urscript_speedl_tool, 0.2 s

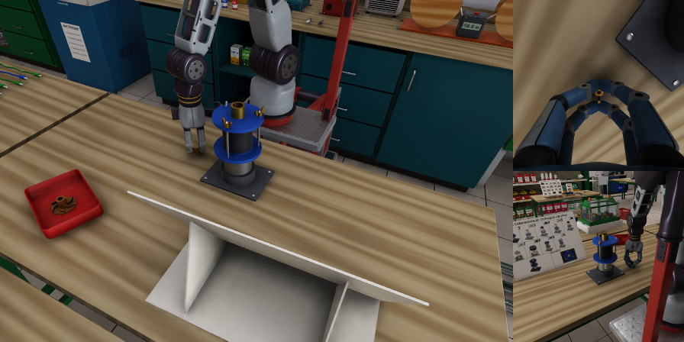R -163 586 764, 0 100 0, 23 0 -97, 0, tips 19 -5 146, 18 8 146, -18 4 145, -18 -5 145. Base. Camera 611, 2 66 75, 100 -3 0

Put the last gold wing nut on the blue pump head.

speedl(in_tool([0.001, 0.005, -0.098, 0.00, -0.01, 0.68]), a=5)
rq_move(255)
set_thumb([0.000, 0.000, 0.000])
set_index([0.000, 0.000, 0.000])
set_middle([0.000, 0.000, 0.000])
set_ring([0.000, 0.000, 0.000])
set_base([0.000, 0.000, 0.00])
